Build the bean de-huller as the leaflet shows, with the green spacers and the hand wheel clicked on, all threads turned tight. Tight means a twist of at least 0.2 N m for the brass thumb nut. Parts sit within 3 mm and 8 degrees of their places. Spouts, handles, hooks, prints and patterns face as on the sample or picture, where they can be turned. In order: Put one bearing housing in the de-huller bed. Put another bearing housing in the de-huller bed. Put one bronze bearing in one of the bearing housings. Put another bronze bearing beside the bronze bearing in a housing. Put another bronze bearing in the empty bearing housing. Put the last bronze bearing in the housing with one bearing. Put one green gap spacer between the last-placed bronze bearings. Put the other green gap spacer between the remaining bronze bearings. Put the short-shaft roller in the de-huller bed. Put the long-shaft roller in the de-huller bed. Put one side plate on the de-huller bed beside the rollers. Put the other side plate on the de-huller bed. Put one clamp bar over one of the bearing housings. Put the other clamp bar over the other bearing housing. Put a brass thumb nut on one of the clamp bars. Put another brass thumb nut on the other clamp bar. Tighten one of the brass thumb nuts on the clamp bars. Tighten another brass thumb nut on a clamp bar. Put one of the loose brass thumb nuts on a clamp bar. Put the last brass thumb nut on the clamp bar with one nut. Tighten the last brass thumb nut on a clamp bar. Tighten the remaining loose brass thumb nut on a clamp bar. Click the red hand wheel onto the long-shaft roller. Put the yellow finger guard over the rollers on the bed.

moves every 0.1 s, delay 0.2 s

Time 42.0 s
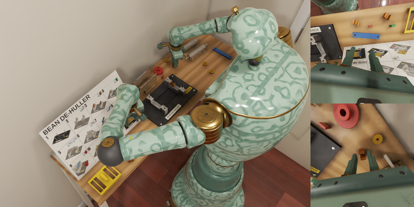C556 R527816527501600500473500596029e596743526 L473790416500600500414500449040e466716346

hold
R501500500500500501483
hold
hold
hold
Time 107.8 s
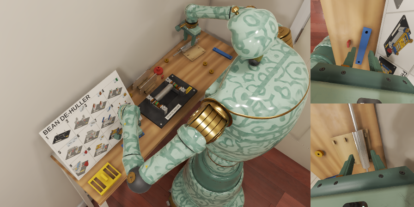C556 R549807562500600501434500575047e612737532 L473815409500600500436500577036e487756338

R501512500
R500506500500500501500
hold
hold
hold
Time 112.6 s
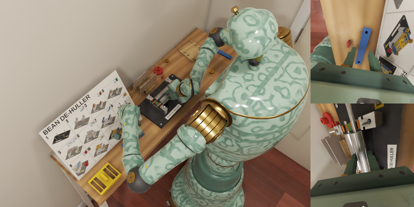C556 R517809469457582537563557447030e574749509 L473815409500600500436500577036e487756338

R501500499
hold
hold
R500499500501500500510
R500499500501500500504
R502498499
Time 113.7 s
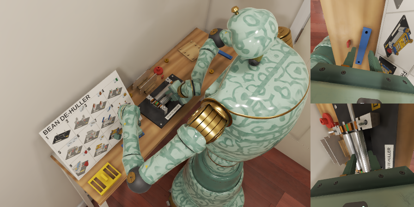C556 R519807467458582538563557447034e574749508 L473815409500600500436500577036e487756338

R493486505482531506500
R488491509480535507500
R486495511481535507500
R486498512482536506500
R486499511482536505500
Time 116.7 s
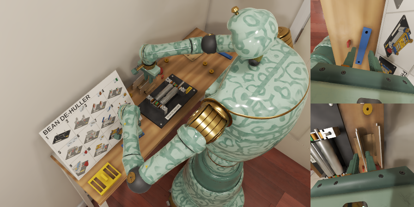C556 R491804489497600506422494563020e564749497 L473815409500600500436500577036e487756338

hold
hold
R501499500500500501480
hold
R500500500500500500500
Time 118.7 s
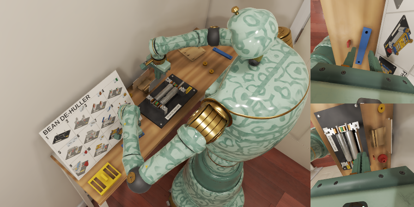C556 R505787479500600502423499564002e568745506 L473815409500600501436500577036e487756338

hold
hold
hold
hold
R500505499
R501509498501500501500
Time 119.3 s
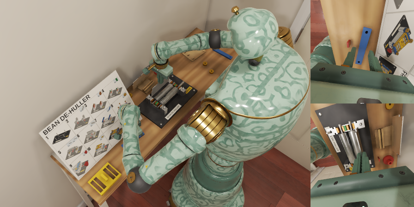C556 R506792477501600500424501565002e571749506 L473815409500600500436500577036e487756338

R501507499
R500503500
R500502500
R500502500
R500502500
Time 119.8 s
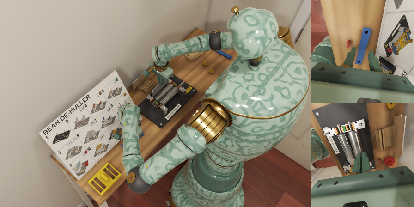C556 R506795477500600501424500565002e571750505 L473815409500600500436500577036e487756338

hold
hold
R500499499
R500496499
R500496499500499501500
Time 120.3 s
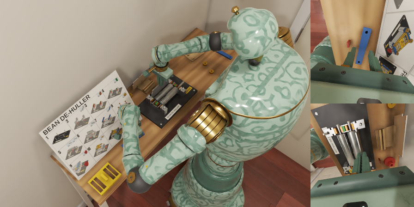C556 R507796477500600501424499565002e571751504 L473815409500600500436500577036e487756338

R500498499
R500501500
R500502501
R500502500
R500503500
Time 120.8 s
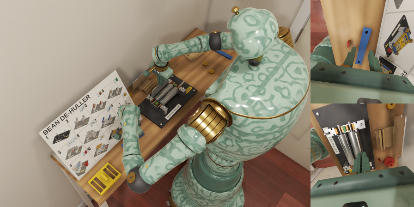C556 R506795477500600501423499564002e571751505 L473815409500600500436500577036e487756338

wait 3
R500500499
R500498499
hold
hold
R500500500500500501500
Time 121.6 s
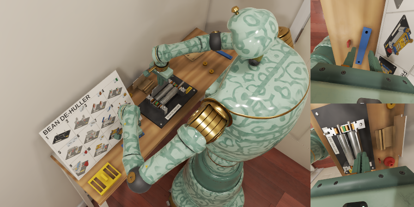C556 R507795477500600501424499564002e571751505 L473815409500600500436500577036e487756338

R500501500
R500502500
hold
hold
hold
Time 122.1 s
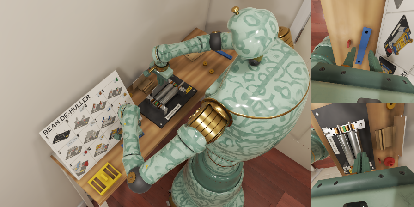C556 R507795477499600501424499565002e572751505 L473815409500600500436500577036e487756338

R500499499501500500500
R500498499
hold
hold
R500500499
hold
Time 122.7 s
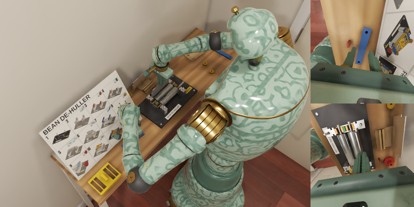C556 R506795476500600502424498565002e571750505 L473815409500600500436500577036e487756338

R500502499
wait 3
R500499500
R499498500
hold
hold
R500500500
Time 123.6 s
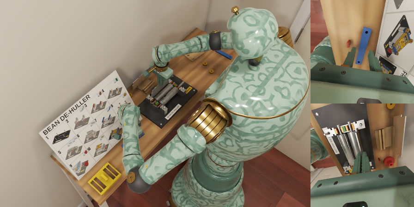C556 R506795476500600502424499565002e571750505 L473815409500600500436500577036e487756338

R500501500
R500502500
R500503500
hold
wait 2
R500507499
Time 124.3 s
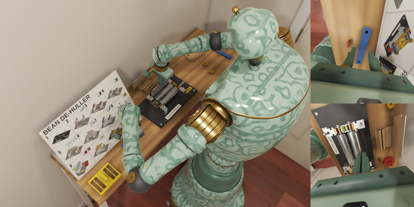C556 R507795477499600502424498565002e572751505 L473815409500600500436500577036e487756338

R500513499
R500516499e503511492
R500514499
R500513499
R500513499
R500509499
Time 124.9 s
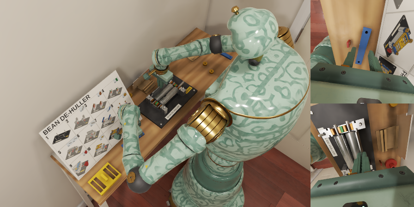C556 R506801477500600502424498565002e573754502 L473815409500600500436500577036e487756338

R500505499
R500502499
R500502499
hold
hold
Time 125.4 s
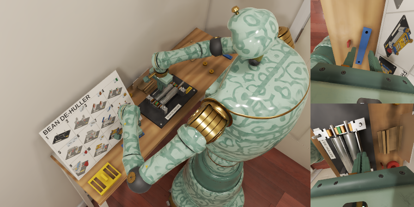C556 R506805477500600503424498565002e573756501 L473815409500600500436500577036e487756338

R500502499499500501510
hold
hold
hold
R501493501500499500500
R500483501
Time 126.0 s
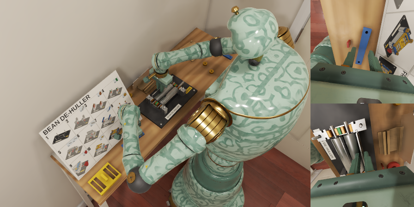C556 R506806476500600502424498565012e573756501 L473815409500600500436500577036e487756338

R490478508502500502508
R475480519503500504500
R463488529504499505500
R457500534505498506500
R460507532505498506500
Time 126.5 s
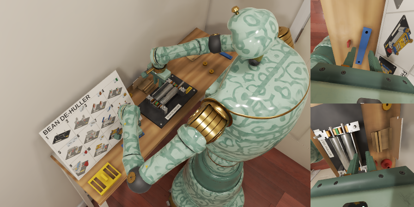C556 R501798480497600505424494564020e570752502 L473815409500600500436500577036e487756338

R468507525504499505500
R479505516
R490502507
hold
hold
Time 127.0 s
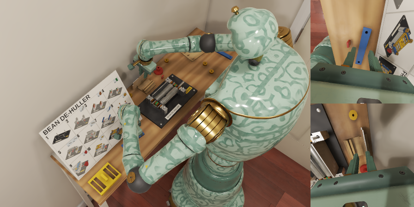C556 R483799495489599511423485562020e561745496 L473815409500600500436500577036e487756338

hold
hold
R500502501504500497491
R500504502509501493500
R499504501511502491500
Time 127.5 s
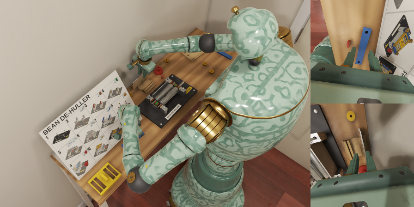C556 R482800495488599511423484562020e561745496 L473815409500600500436500577036e487756338

R500504501510502491500
R500507501506501495500
R501511501502501498500
R501510501
R502510500
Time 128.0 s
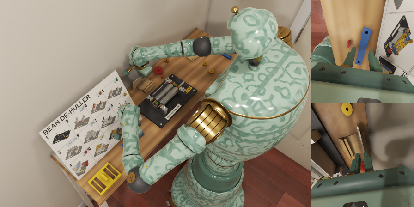C556 R482802496502597526423485562011e553740485 L473815409500600500436500577036e487756338

hold
R502510500499500499489
hold
R503510500499500499500
hold
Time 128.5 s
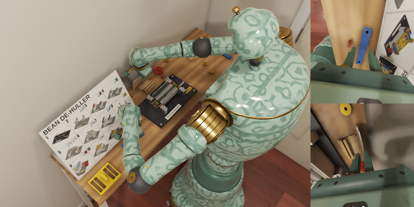C556 R482803497501596527423484562001e552740484 L473815409500600501436500577036e487756338

hold
hold
R502510499499500499511
hold
hold
hold
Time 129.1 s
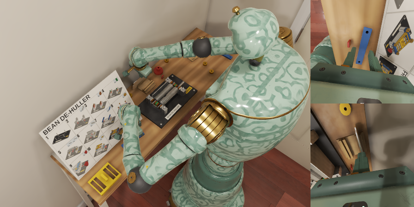C556 R482803497501596528423483562000e552740484 L473815409500600501436500577036e487756338

hold
R503510500
R503506500
R503498500
R502495501
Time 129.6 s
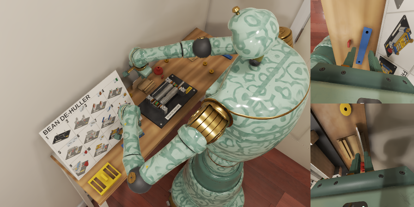C556 R482803496501596528423483561011e552740484 L473814409500600501436499577036e487756338

R501495501
R501497499
hold
hold
R501502499501500501509
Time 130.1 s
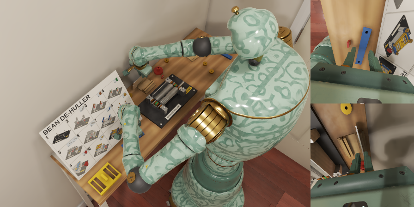C556 R482801497502596527423485562011e553740485 L473814409500600501436500577036e487756338

R502504498501500502500
R502507498501500502500
R501508500
R500507500
R500504500
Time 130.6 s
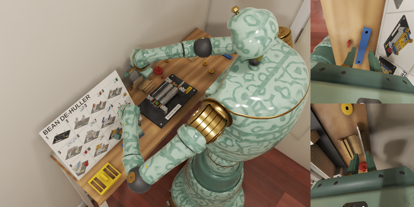C556 R483804496500596528423482562020e554742486 L473815409500600500436500577036e487756338

R500502500
hold
hold
R500499500500500500480
hold
hold
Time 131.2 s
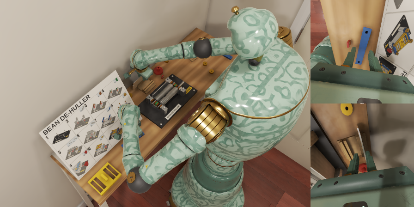C556 R482806496500596528423482561020e554742485 L473815409500600500436500577036e487756338

hold
R500501500
hold
hold
R500491500
R500480500
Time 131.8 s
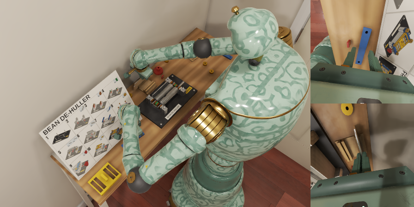C556 R482805496501596527423483561003e553742485 L473815409500600500436500577036e487756338

R502469499500500499500
R507462495498501497500
R518460486496501496500
R530465477496501495500e510503518
R538477470496500494500e512500522
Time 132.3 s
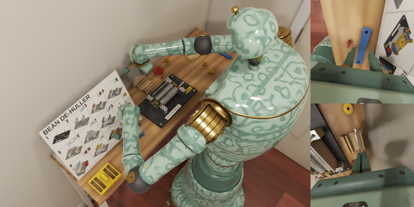C556 R484793495502596527423484562002e554740489 L473815409500600500436500577036e487756338

R543489466495500493500e510489527
R546497463494501492500e509483527
R548501463494501492500
R547506464495501493500
R542511466495501493500
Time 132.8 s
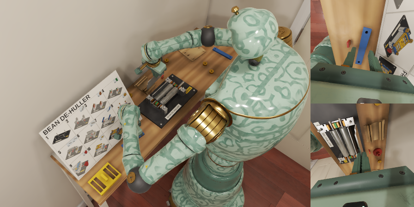C556 R503783479510598519423496563002e560738501 L473815409500600501436500577036e487756338

R530517476496501495500
R516520487497501497500e507518496
R507515494
R503505498500500499500
R501500499
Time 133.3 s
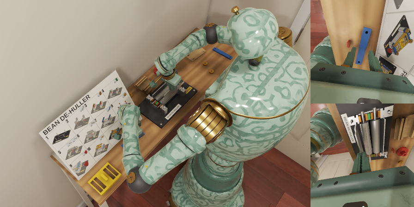C556 R521790465520597512424508564002e564741505 L473815409500600501436500577036e487756338

hold
hold
R500503499500501500500
R500506498500502501500
R500505498500502501500
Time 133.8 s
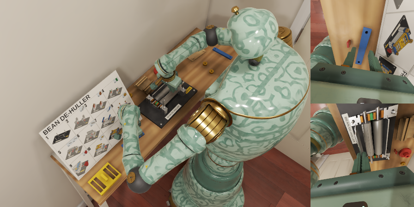C556 R521792464520597512424508564002e564742504 L473815409500600500436500577036e487756338

R500502499
R500502500
R500503500
hold
R500501500
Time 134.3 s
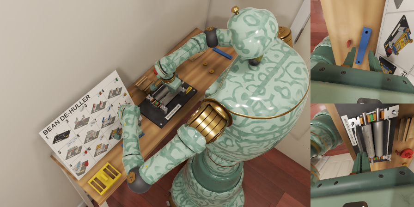C556 R521794464520597511425508566002e565744503 L473815409500600500436500577036e487756338

hold
hold
R501506500
R501512499
R501517499
R501517499
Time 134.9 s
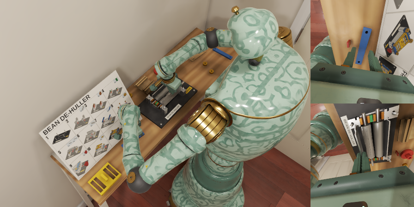C556 R521795464519598511425508566002e565745503 L473815409500600500436500577036e487756338

R501517499e505515492
R500517498
R500517498
R500517498
hold
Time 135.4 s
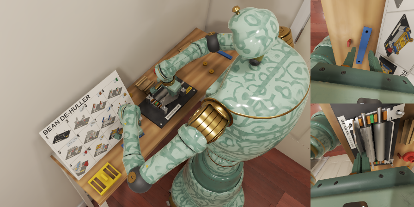C556 R521800464520597512425507566003e567749501 L473814409500600500436499577036e487756338

hold
R501512499
hold
R501511499
R501505499
R500498499501500500500
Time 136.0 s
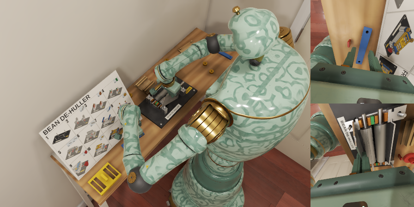C556 R521802464520597511425508566003e567750500 L473815409500600501436500577036e487756338

R500493499505500498500
R499489499509499495500
R499489498511499494500
R499489498512499493500
R500490499513499493500
